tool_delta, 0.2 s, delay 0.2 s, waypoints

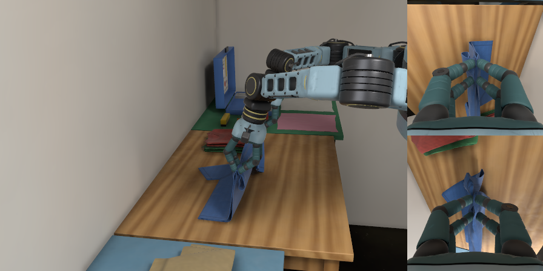R 178 469 1456, -25 97 7, 93 26 -26, 0, tips 18 -10 129, 19 6 128, -19 8 128, -19 -8 129. L 82 470 1113, -25 97 7, -93 -26 26, 0, tips 19 9 129, 19 -7 128, -19 -9 129, -19 9 129. Base. Camera 624, -1 33 95, 100 3 0

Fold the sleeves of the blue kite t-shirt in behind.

R498538521510500500499t500524485i500468475m500466474r500535473 L502462521490500500500t500476485i500534473m500536471r500464472 B500500500
